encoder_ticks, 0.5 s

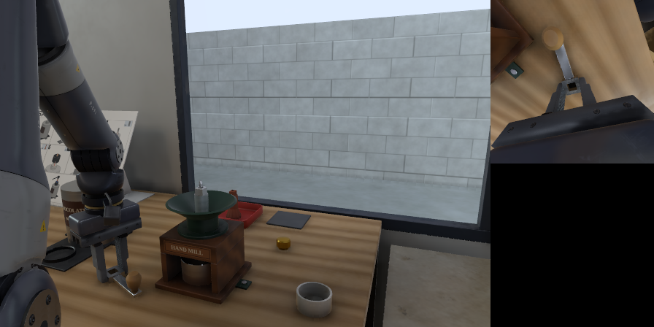R joints -34 24 111 0 45 -43, 344 190 814, 1 0 -100, -97 23 0, 29. Torso joints 396. Camera -46 -337 1157, 83 50 -23, 51 -86 -2
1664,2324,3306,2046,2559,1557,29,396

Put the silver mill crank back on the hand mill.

1665,2275,3284,2047,2631,1539,12,397
